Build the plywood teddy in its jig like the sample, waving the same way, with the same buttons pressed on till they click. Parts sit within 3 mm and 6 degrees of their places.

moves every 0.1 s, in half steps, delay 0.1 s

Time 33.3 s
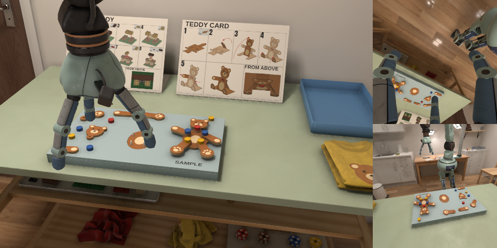C531 R470583374501600500401501511142t500418647i571541647m429541647e395486343

hold
B502499500
B506495500
B512489500
B518483500
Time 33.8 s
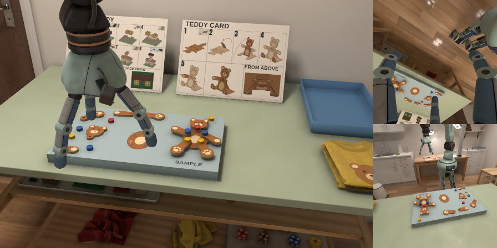C531 R471583376501600500401501512142t500418647i571541647m429541647e398486345

B524479500
B529475500
B533471500
B536469500
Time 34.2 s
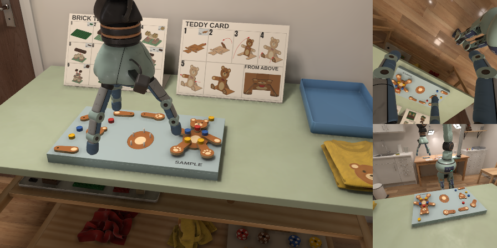C531 R484583387501600500401501512142t500418647i571541647m429541647e410486356

B538466500
B540464500
B541464500
B540465500
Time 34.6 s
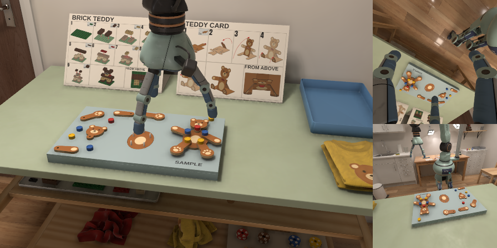C531 R501583403500600500401500512142t500418647i571541647m429541647e427486371

B539465500
B538467500
B535470500
B531473500
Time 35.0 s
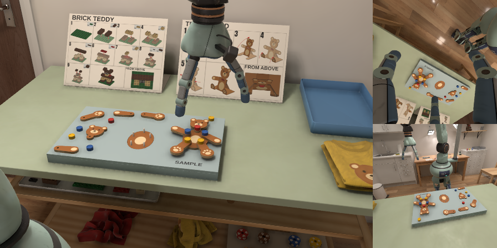C531 R518583418500600500401500512142t500418647i571541647m429541647e443486386

B527476500
B522480500
B516485500
B511491500
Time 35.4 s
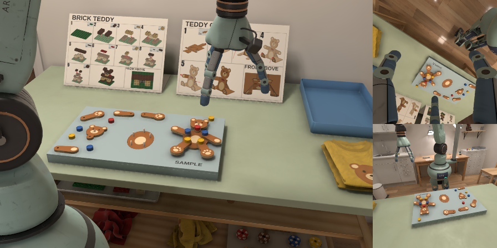C531 R528583427500600500401500512142t500418647i571541647m429541647e454486396

B505496500
hold
hold
hold
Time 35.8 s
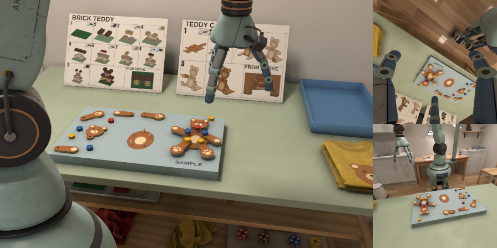C531 R529583428500600500401500512142t500418647i571541647m429541647e455486397

hold
hold
hold
hold
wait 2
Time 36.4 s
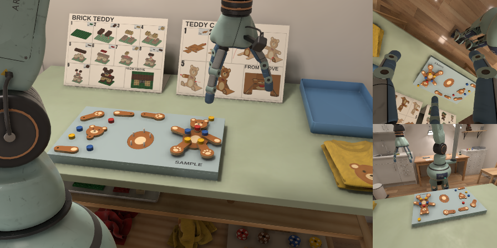C531 R529583428500600500401500512142t500418647i571541647m429541647e455486397

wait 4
R489506505500504500500t500503500i497498500m503498500
R476514511500510500500t500512500i490494500m510494500
R453526520500518500500i490494500m510494500
R433538526500528500500t500510499i491495499m509495499
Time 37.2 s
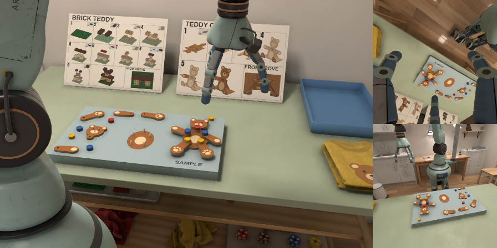C531 R525585429501600500401501517133t500426647i564537647m436537647e452486397

R414548533500536500500t500507499i491495499m509495499
R406552538500538500500t500506500i490495500m510495500
R403556540500540500500t500506500i489494500m511494500
R401558542501542502500t500506500i489494500m511494500
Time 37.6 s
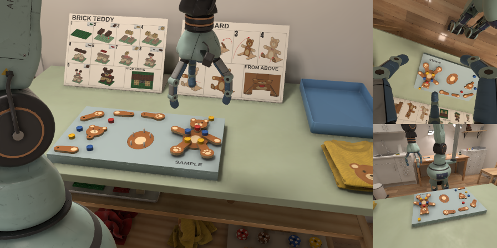C531 R506596437501600499409501542109t500435646i553531647m447531647e446485397

R400556540501542502500t500507500i490494500m510494500
R398556541501542502500t500508500i490494499m510494499
R398558541501542502500t500509500i490494495m510494495
R401558542501542502500t500509500i490494492m510494492
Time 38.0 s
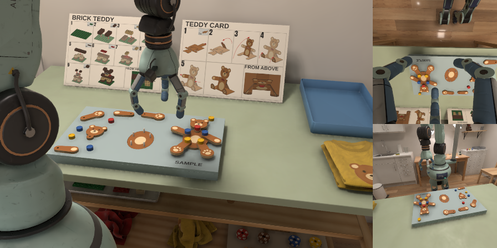C531 R484608447501600499427501569084t500444646i541524646m459524646e443485400

R403556540501540502500t500509500i488493487m512493487
R398558541501540502500t500511496i495497494m505497494
R399556543501542502500t500512492i496498494m504498494
R403556540501542502500t500512490i498499498m502499498
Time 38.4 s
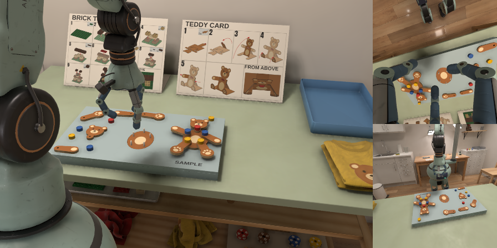C531 R462621456501600499452501587058t500457644i529517635m471517635e442488410

R403556540501540502500t500510492i499499499m501499499
R399556543501540502500t500510498i492495496m508495496
R404556542501540502500t500497503i499499499m501500499
R405556541501540502500t500499500
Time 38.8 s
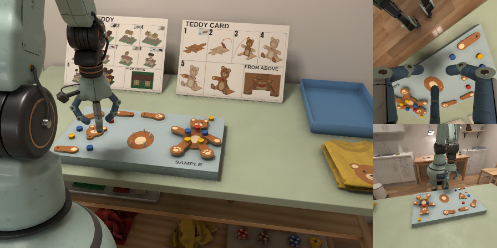C531 R441633465501600499480501598042t500470637i525514632m475514632e436496425

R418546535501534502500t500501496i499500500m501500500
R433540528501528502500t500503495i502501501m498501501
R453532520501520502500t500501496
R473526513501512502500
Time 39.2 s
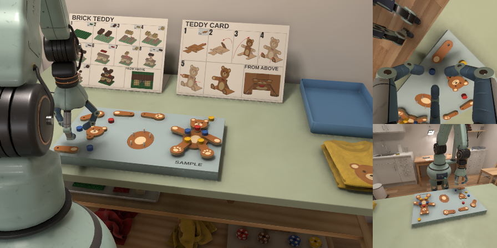C531 R424643471500600499504501600043t500469634i525514632m475515632e429503434

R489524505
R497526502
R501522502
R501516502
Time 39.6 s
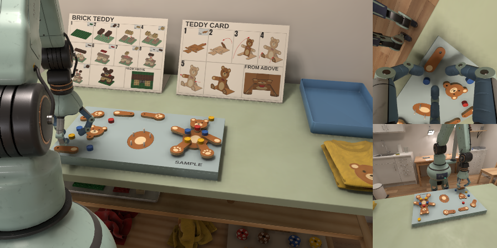C531 R422648473500600499508501600046t500469632i526515633m473516633e428506439

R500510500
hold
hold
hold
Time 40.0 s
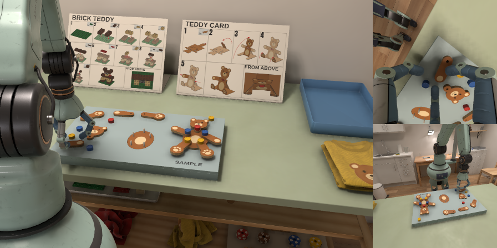C531 R422650473500600500508500600046t500469632i527515633m473516633e428507439

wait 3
R510498508500504500500
R523498518500508500500
R547498534500514500500
R568500552500522500500
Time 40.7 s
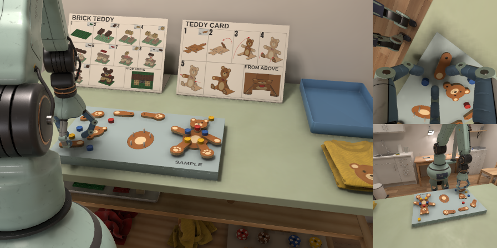C531 R426650475500600499512501599046t500469632i527515633m473516633e431508440

R584500565500528500500
R595500572500530500500
R599500574500532500500
R600500576502532499500
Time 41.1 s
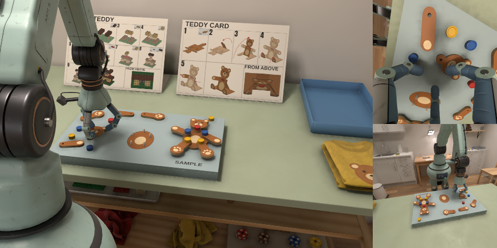C531 R445650489499600499532501595046t500469632i527515633m473516633e442514445

R598500575501532497500
R599500574501532497500
R597500574502532499500
R594500570502530499500
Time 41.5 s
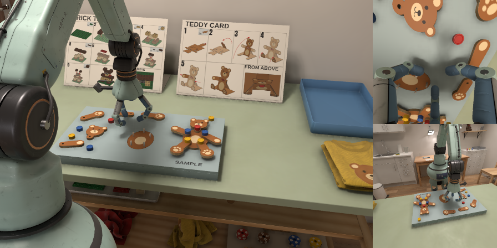C531 R467650506499600499555501584046t500469632i527515633m473516633e453524451

R580500558502524499500
R563500548502520499500
R543502534502516499500
R526504522502510499500
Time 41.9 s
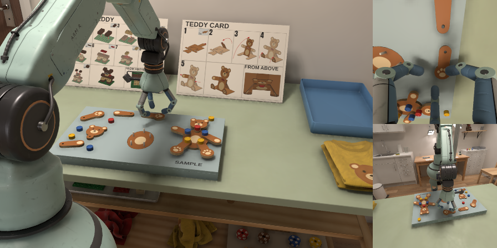C531 R483650518499600500569501573046t500469632i527515633m473516633e460533455

R511510510
R504512502
R500510500
hold
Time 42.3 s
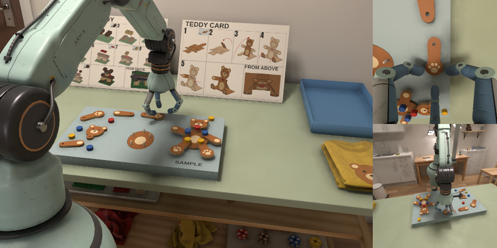C531 R485652520499600500571500571046t500469632i527515633m473516633e461536456

hold
hold
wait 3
R491504501
R485508502
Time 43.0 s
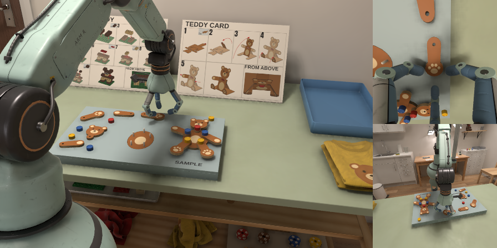C531 R485652520500600500571500571046t500469632i527515633m473516633e460536456

R488514500498502501500
R496518500
R500520500500500500500
R500518500
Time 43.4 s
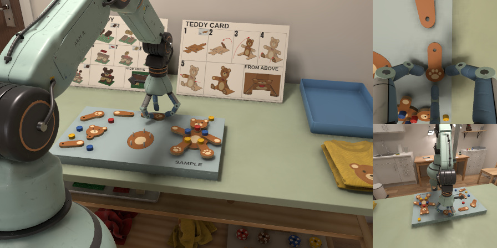C531 R483655520499600500571501570046t500469632i527515633m473516633e460538457

R500512500
R500508500
hold
R500504500
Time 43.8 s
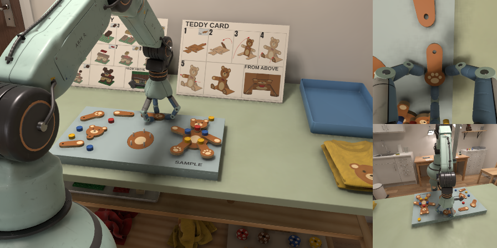C531 R483658520500600500571500570046t500469632i527515632m473515632e460539457

Ri500501500
hold
Rt500504500i496498500m504498500
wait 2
Rt500505501i496498501m504498501
Ri496498501
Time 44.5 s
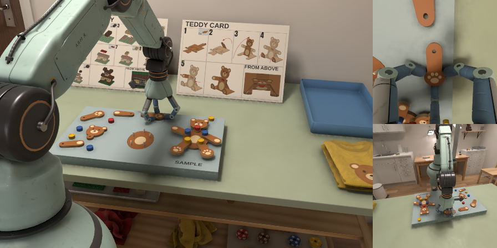C531 R483658520500600500571500570039t500472632i523513632m477514632e460539457

Rt500501500i499499500m501499500
Rt500501498i497498498m503498498
hold
hold
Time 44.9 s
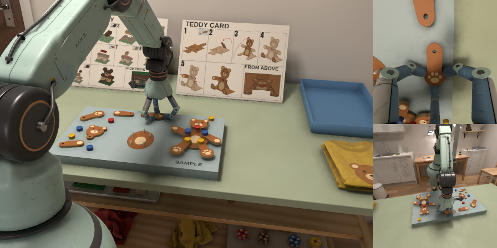C531 R483658520499600500571500570037t500473633i522513632m477513632e460539457

hold
R500494500
R499482498
R500464488500506500500
R499456472500514500500
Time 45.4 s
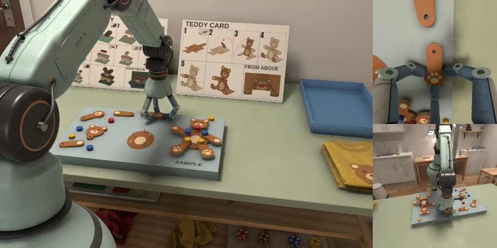C531 R483655520499600500572501570037t500473632i522513632m477513632e460536456

R497468447500524500500
R495490425500536500500
R495500406498546501500
R495500394498552501500
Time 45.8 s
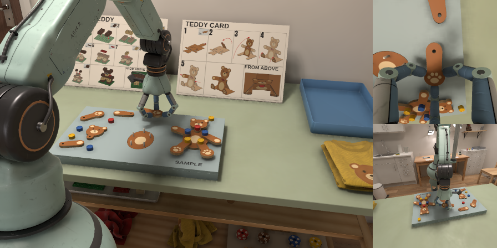C531 R482650507499600501585500552037t500473632i522513632m477513632e459523449

R494500390497552499500
R494500390497554499500
R494500390500554500500
R494500393500552500500
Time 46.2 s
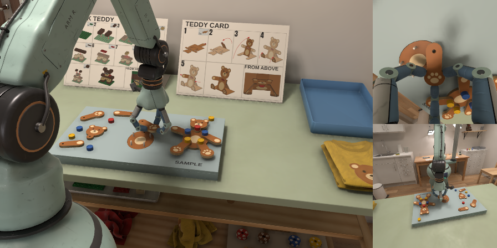C531 R481650482500600501599500514037t500473632i522513632m477513632e460512439

R495500411498542501500
R496502427498534501500
R498502452497524499500
R498504471497514499500
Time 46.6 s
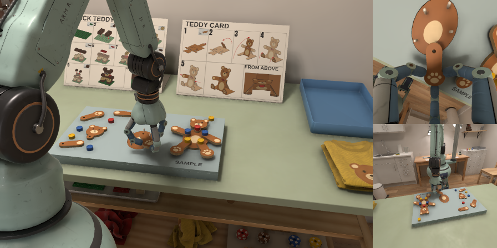C531 R479650464499600501599501484037t500473632i522513632m477513632e460507434

R499510487
R501514497500502500500
R500510500
hold
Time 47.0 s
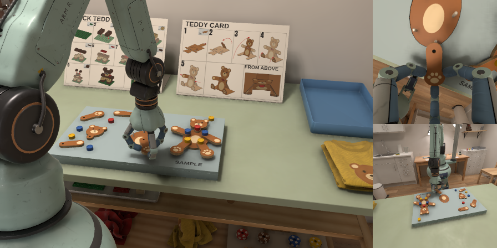C531 R479652461500600500598500479037t500473632i522513632m477513632e461508435

hold
hold
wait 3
R499500513
R498502523
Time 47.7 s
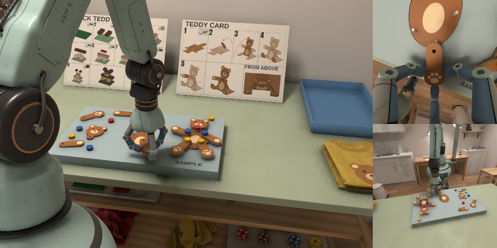C531 R479652462500600500598500479037t500473632i522513632m477513632e461509435

R498506515
R500506504
R501508502
R500510500
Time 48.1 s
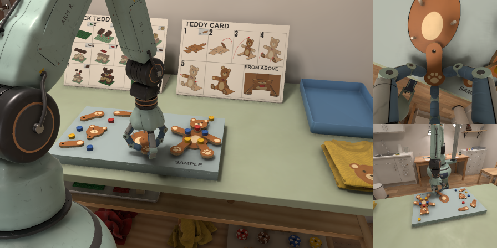C531 R479653464500600500598500479037t500473632i522513632m477513632e461510437

R500514500
R500516500
R500514500
R500510500
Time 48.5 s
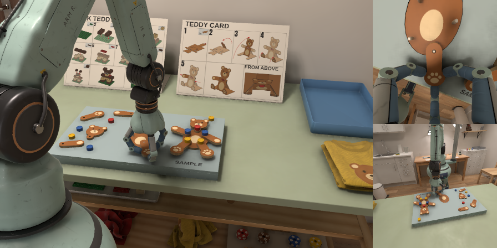C531 R479656464500600500598500479037t500473632i522513632m477513632e462512439

R500508500
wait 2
Ri498499499m502499499
Rt500501500i499500500m501500500
Rt500499500i501501500m499501500
Rt500496500i503502500m497502500
hold
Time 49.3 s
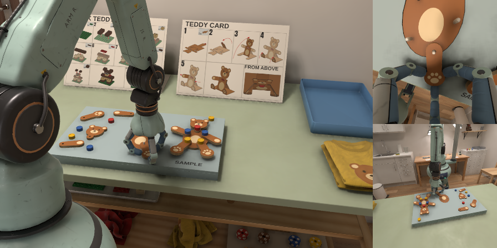C531 R479657464500600500598500479038t500472632i523513632m477513632e462513439

hold
Ri502501500m498501500
Rt500499500
R500498500i502501501m498501501
R500486500
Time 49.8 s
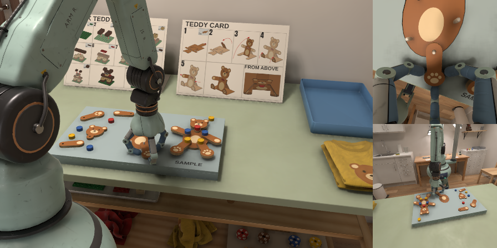C531 R479657464500600500598500479045t500469632i526515632m474515631e462513439

R500470500
R500452500
R500444500
R500464500
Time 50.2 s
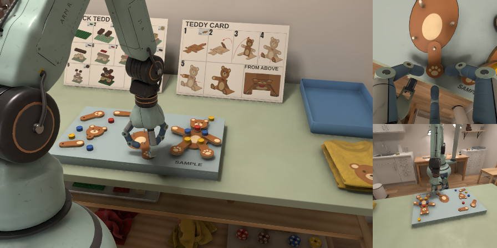C531 R479648464500600501598500479046t500469632i526515632m473515632e459506433

R500488500
hold
hold
Rt500498502i502501502m498501502
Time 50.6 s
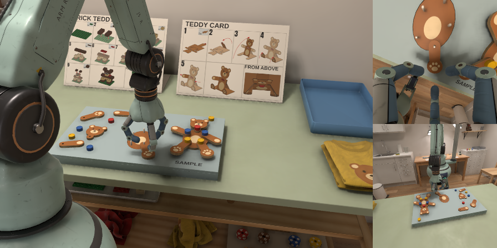C531 R479647464500600500598500479046t500469632i526515632m473515632e459505432

Rt500488510i512507510m489507510
Rt500474515i528516516m473516516
Rt500457512i536521512m464521512
Rt500464506i532519505m468519505
Rt500476500i520512499m480512499
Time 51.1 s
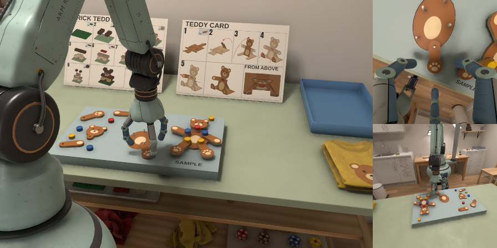C531 R479647464500600500598500479115t500435648i557533648m443533648e459505432

Rt500489498
hold
hold
R495498503500492500500t500512501i490494500m510494500
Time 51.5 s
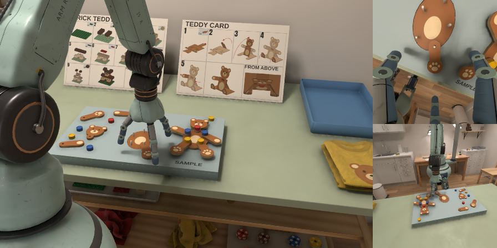C531 R479647464500600500598500479142t500418646i571541647m430541647e459505432

R488496507500480500500t500515501
R476496518500460500500t500512500i491495499m509494499
R464498525500442500500t500506499i492495499m508495499
R455500531500428500500t500504499i491495499m509494499
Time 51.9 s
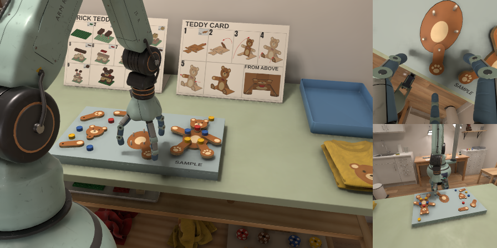C531 R475646467500600500600500501122t500432647i560535647m440535647e456505434

R450500534500418500500t500504500i490494500m510494500
R449500535500414500500t500506500i489494500m511494500
R447500536501416502500t500507500i489494500m511494500
R447500536501414502500t500508500i489494500m511494500
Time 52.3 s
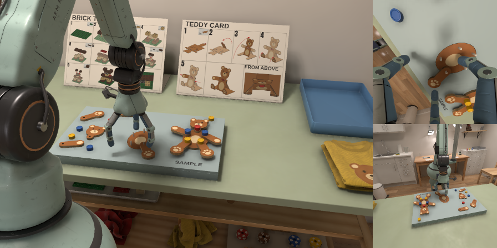C531 R464646475500600500581500559100t500438647i548528647m452528646e450506437

R449500535500414500500t500508500i490494500m511494500
R449500535500414500500t500508500i491495500m504497500
R447500536499414503500t500509500i496497500m504497500
R447500536499414503500t500509500i497498500m503498500
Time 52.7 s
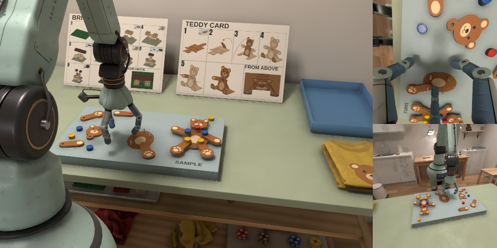C531 R453646483500600500527500596077t500448647i537521647m462522646e444508440

R449500535500416500500t500507500i500499500m501500500
R449500535500414500500t500503499i494496499m506497499
R449500535501418502500t500504500i499499500m502499500
R457500530501430502500i497499500m503498500
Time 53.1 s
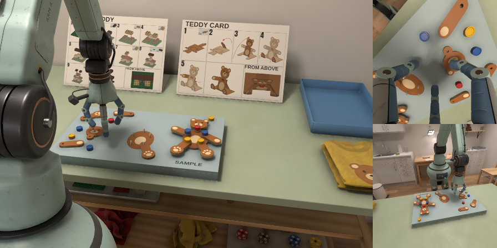C531 R442646491500600499463501593066t500456646i534519646m466520646e438511443

R467502523501444502500t500506499i495498499m505497499
R477502517500462500500t500501500i499500500m501500500
R486504509500476500500t500501500i502501500m498501500
R493510504i504502501
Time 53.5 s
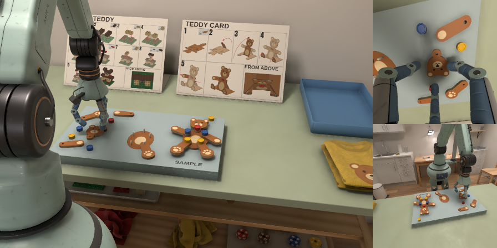C531 R435646495501600499431501573059t500460646i531518646m469518646e435513445

R498512501
R500508500500500500500
hold
hold
